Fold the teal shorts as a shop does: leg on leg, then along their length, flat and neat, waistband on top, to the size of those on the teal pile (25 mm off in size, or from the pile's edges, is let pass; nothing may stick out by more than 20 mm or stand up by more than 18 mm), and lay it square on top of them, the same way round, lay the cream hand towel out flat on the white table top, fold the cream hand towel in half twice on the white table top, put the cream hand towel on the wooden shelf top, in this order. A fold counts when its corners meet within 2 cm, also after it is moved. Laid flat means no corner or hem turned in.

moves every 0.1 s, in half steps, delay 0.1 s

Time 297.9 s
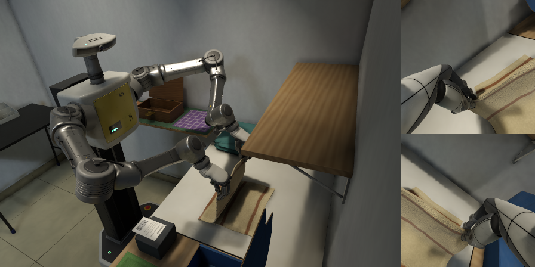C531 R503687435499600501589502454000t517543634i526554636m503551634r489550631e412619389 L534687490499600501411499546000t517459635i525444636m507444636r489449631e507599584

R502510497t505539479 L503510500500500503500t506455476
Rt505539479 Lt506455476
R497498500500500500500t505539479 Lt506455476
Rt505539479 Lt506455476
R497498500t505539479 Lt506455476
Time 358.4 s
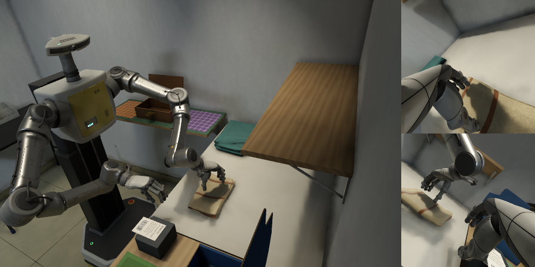C531 R436702450547587483582451471055t513515634i525587635m506586635r488586632e340648399 L496711477501600501419502441084t510499634i525399635m507399635r488398631e460632545

L495510496500482500500t499508499i500493499r500492500
L495514496500480500500i500496500
L495516496500482500500i500497500
L496516499501484498500i500499500
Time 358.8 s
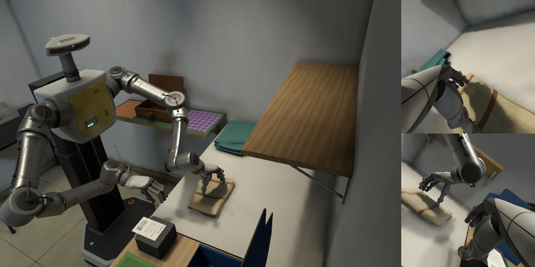C531 R436702450546587483582451471055t513515634i525587635m506586635r488586632e340648399 L495714476501600501428501431104t509510633i525389635m507388635r488387631e456635540

L497518500501486498500
L496518499500488500500
L497518500498490499500
L499516502498494499500
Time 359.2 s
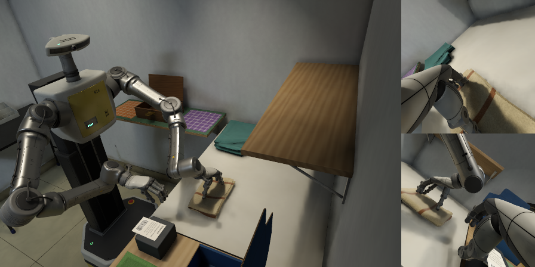C531 R436702450546587483582451471055t513515634i525587635m506586635r488586632e340648399 L495718475501600502436502423104t509510633i525389635m507388635r488387631e451639534

L499512502500496500500
L498508503
hold
hold
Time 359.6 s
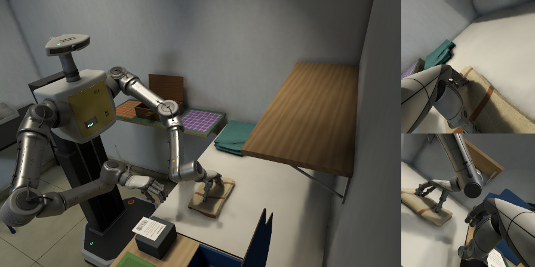C531 R436702450547587483582451471055t513515634i525587635m506586635r488586632e340648399 L495721474501600502439502421104t509511633i525389635m507387635r488387631e448641532

Li500498499
Li500497499
Lt500499500m499500500
L499500502498506499500
L499500502500514500500i501497499
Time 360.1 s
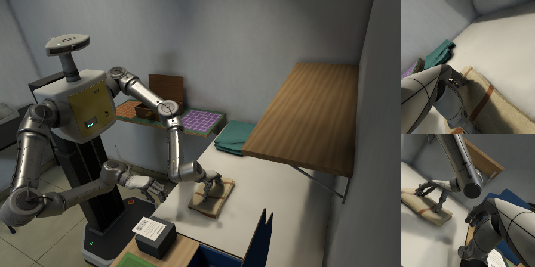C531 R436702450547587483582451471055t513515634i525587635m506586635r488586632e340648399 L495721474501600502438502421104t509510633i525388635m507387635r488387631e448641532

L498500503500522500500e516492516
L499500504500530500500i501499500
L496500505500532500500t500499500
L496500505499532502500t500498500i500501500
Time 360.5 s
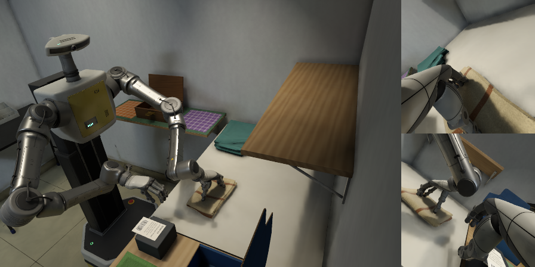C531 R436702450547587483582451471055t513515634i525587635m506586635r488586632e340648399 L495721474502600502425503434104t509510633i525386634m506387635r488387631e452640536

L498500503499534502500t501496501m501501501
L499500502500534500500
L498500503500532500500i500501501e518488523
L498500503497532500500m501500500
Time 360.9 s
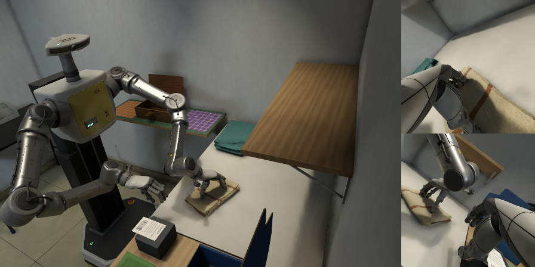C531 R436702451547587483582451471055t513515634i525587635m506586635r488586632e340648399 L494721474502600502412503453104t509507633i525386634m506388636r488387631e457638543

L498500503497534500500t500499500i500502501
L498500503499534502500
L498500503500532500500m501500500
L498500503500532500500e512490524
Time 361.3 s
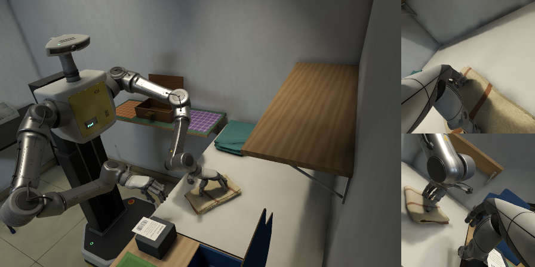C531 R436702451547587483582451471055t513515634i525587635m506586635r488586632e340648399 L494721474502600501403502476103t509506633i525387635m506387636r488387631e461635549

L498500503499534502500
L496500505499534502500i500502500
L496500505500532500500
L496500505498532499500e512488521
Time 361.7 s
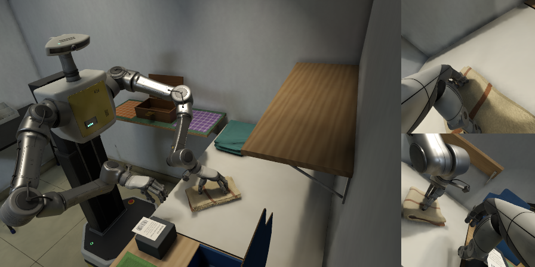C531 R436702451547587483582451471055t513515634i525587635m506586635r488586632e340648399 L493721475502600501400502500102t509506633i525388635m507387636r488387631e464632555

L495500504497534500500i499500500
L495500504499534502500
L495502504499534502500
L496500505500532500500i500501500
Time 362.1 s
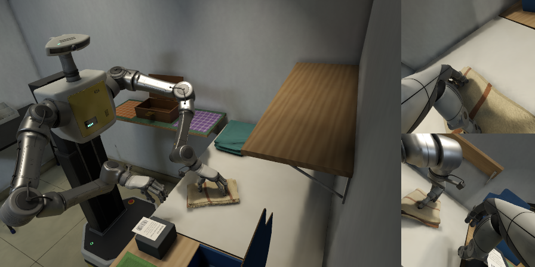C531 R436702450547587483582451471055t513515634i525587635m506586635r488586632e340648399 L492721475502600500403502524102t509506633i524388635m507387636r488387631e467630560

L495500506500532500500i500502500
L494500505499534502500i500504501m500500499
L493502507499534502500i500505501e508490520
L493500507499532502500i500506502
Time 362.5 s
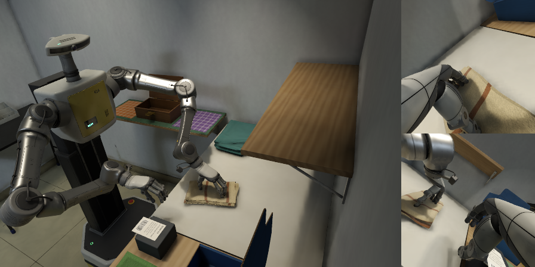C531 R436702450547587483582451471055t513515634i525587635m506586635r488586632e340648399 L491721475502600499412502547101t509506633i524390635m507387635r488387631e469628566

R499498502 L494500505499526502500i500506502
L496500505500520500500i501506502
Li501506502m501499501
Li500506501
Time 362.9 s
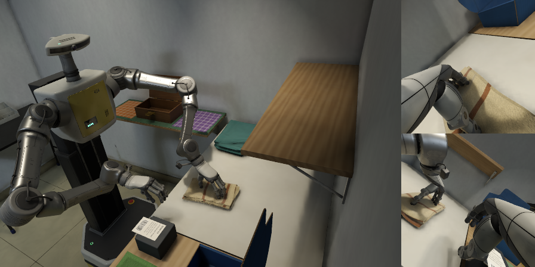C531 R436702450547587483582451471055t513515634i525587635m506586635r488586632e340648399 L490721476502600499421502561099t509506633i524394637m506388635r488387631e470626570

hold
Li500503500
Li500501500m500499500
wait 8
Li500502501
hold
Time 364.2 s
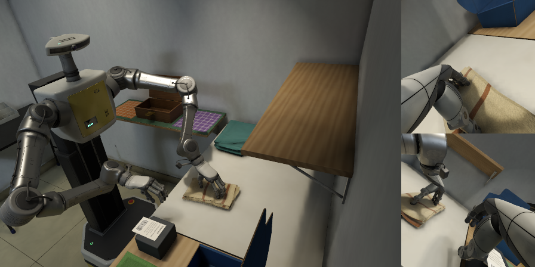C531 R436702450547587483582451471055t513515634i525587635m506586635r488586632e340648399 L490721476502600499421502561098t509506633i524397637m507387636r488387631e470626570

hold
Li500501500
Li500500499m499500499
Li500499499
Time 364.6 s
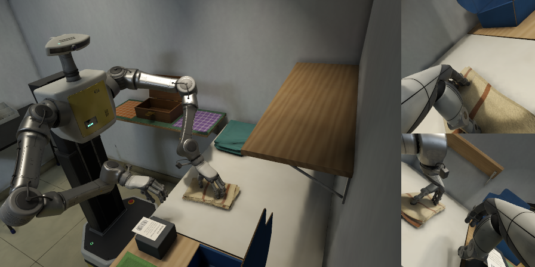C531 R436702450547587483582451471055t513515634i525587635m506586635r488586632e340648399 L490721476502600499421502561098t509506633i524397637m507387636r488387631e470626570

Li500498499
Li500499500
hold
Li500501501m500500501
hold
Lm501500501
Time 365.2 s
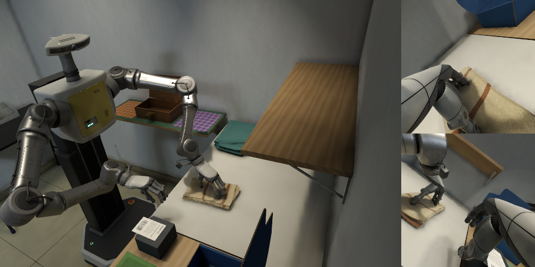C531 R436701450547587483582451471055t513515634i525587635m506586635r488586632e340648399 L490721476502600499421502562098t509506633i524396637m506387635r488387631e470626570

hold
Li500499499
Li501498499
Li501497499
hold
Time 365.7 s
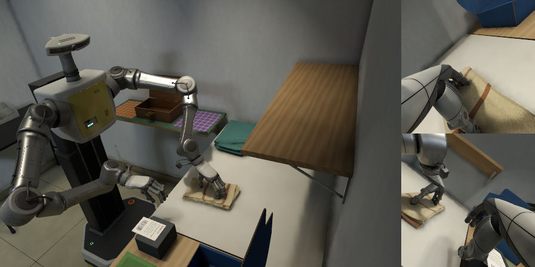C531 R436702450547587483582451471055t513515634i525587635m506586635r488586632e340648399 L490721476502600499421502561099t509506633i525395636m507387636r488387631e470626570

Li500499500
Lm500501500
hold
Li500501500
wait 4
Li500501501
Li499502501
hold
Li500501500
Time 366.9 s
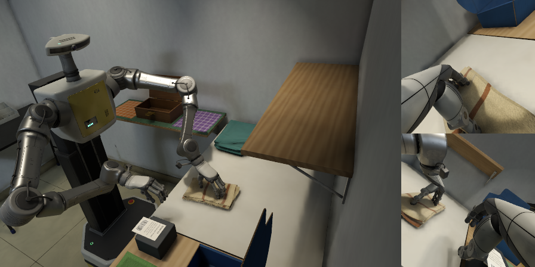C531 R436702450547587483582451471055t513515634i525587635m506586635r488586632e340648399 L490721476502600499421502562098t509506633i524396637m507387635r488387631e470626570

L498502503499504502500i500499500
L496502505499510502500i500499499
L496500505500518500500i500498499
L494500505500524500500i501498499m500501500
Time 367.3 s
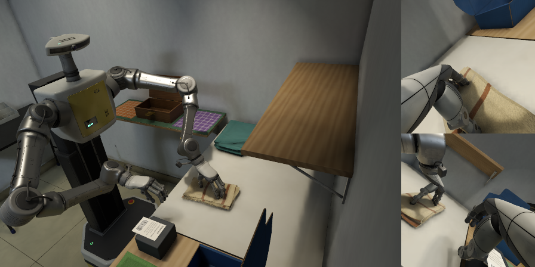C531 R436702450547587483582451471055t513515634i525587635m506586635r488586632e340648399 L490721476501600499424502565098t509506633i524396637m506387635r488387631e470626571

L491500506500530500500i501495498
L490500507500532500500i501493498
L491500509499532502500i501491497e504488505
L490500507499532502500i501490497
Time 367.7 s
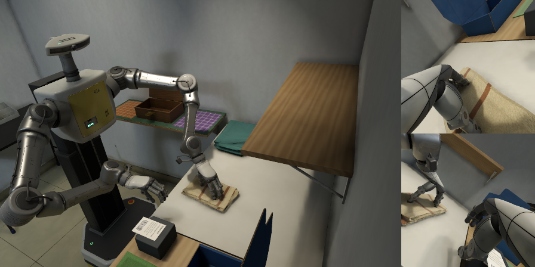C531 R436702450547587483582451471055t513515634i525587635m506586635r488586632e340648399 L488721477502600499440502580099t509506633i524395637m506387635r488387631e471624574

L490498507500532500500i501491497
L489500509500532500500i501491497
L489500509499532502500m501501500
L489500509500530503500i501495498
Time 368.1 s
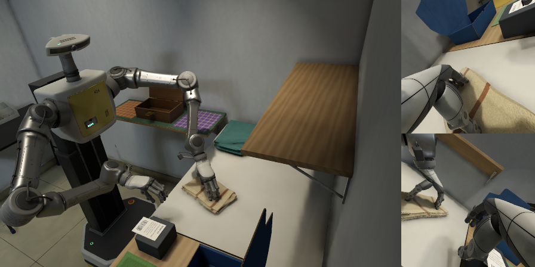C531 R436702450547587483582451471055t513515634i525587635m506586635r488586632e340648399 L486721479501600498461502592102t509505633i525387635m506387635r488387631e472621576

L487500508502530501500
L486500509500532500500
L485500511500532500500i501498499
L485500511500532500500
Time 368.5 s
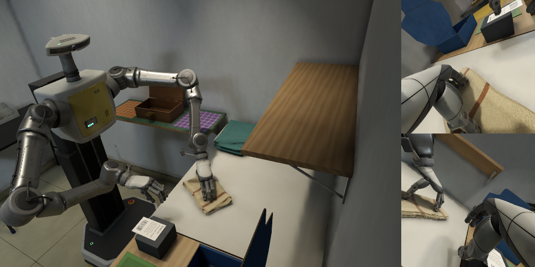C531 R436702450547587483582451471055t513515634i525587635m506586635r488586632e340648399 L483721480501600498483502599102t510505633i525386634m506387635r488387631e472618576

L483498510499532502500i500498499
L482500512499530502500
L483500513502530501500i500497499
L482500512502532501500
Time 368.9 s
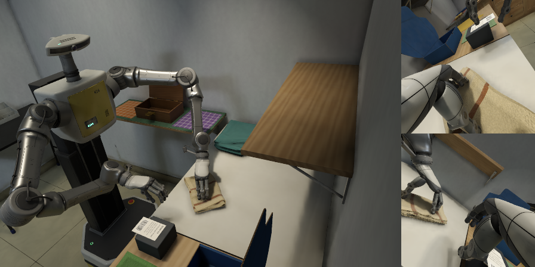C531 R436702450546587483582451471055t513515634i525587635m506586635r488586632e340648399 L480721482500600498506502600101t510505633i525388635m507388635r488387631e472616575

L482500512500532500500
L481500513500532500500
L478500514500532500500
L478500514502530501500
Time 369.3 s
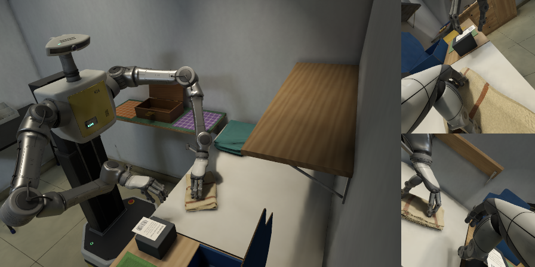C531 R436702450546587483582451471055t513515634i525587635m506586635r488586632e340648399 L476721484500600498530502595103t509505633i525386634m507387635r488387631e472613572

L478500514502530501500i499500500
L478500514500532500500i500501500
L477500515500532500500m500500501
L476500517502530501500
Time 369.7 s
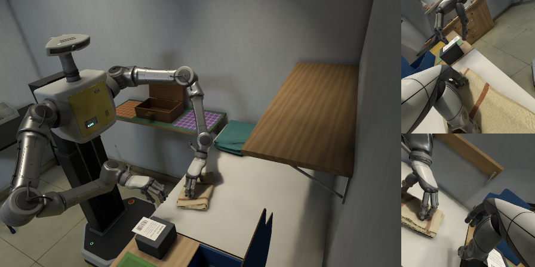C531 R436702450546587483582451471055t513515634i525587635m506586635r488586632e340648399 L471721487500600498551502586103t509506633i525386634m507388635r488387631e471611569

L478500514502528501500
L480500510500522500500i500501501
L487500508500514500500
Li500502501
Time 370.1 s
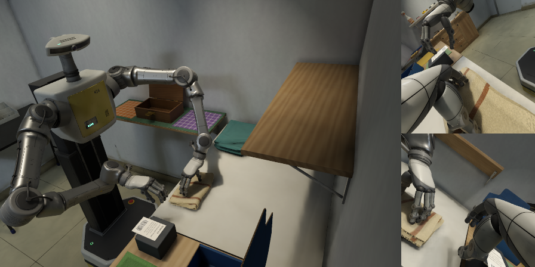C531 R436702450546587483582451471055t513515634i525587635m506586635r488586632e340648399 L467721489499600498566502575103t509506633i525386634m506387636r488387631e471610566

hold
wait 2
Lm501500499
Li500501500
hold
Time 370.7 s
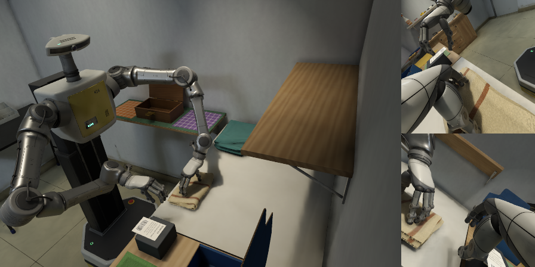C531 R436702450547587483582451471055t513515634i525587635m506586635r488586632e340648399 L467721490499600499567502574103t509506633i525388635m506387635r488387631e471610566

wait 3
Li500502500
Li500503501
Li500504501m500500501
Li499505502
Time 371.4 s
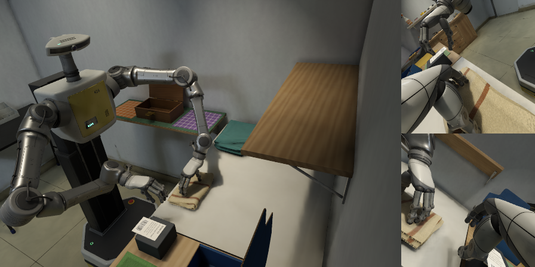C531 R436702450546587483582451471055t513515634i525587635m506586635r488586632e340648399 L467721489499600499567502574102t509506633i525389635m507387635r488387631e471610566

Li499506501
Li499506501
hold
Li500503501
Li500503501
Li500504501
hold
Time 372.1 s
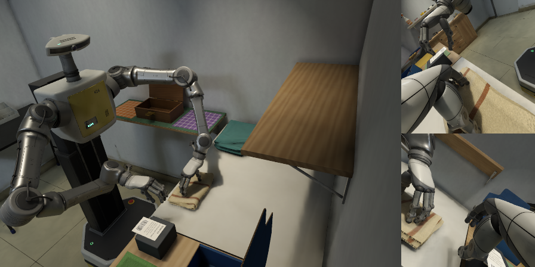C531 R436702450547587483582451471055t513515634i525587635m506586635r488586632e340648399 L467721489499600499567502574099t509507633i524395637m507388636r488387631e471610566

Lm500499499
hold
hold
hold
Lm499500500
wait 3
Li501503501m500500501
hold
hold
Li500502500
Li500501500
hold
Li501500500
Li500500499m500499500
Li500499500
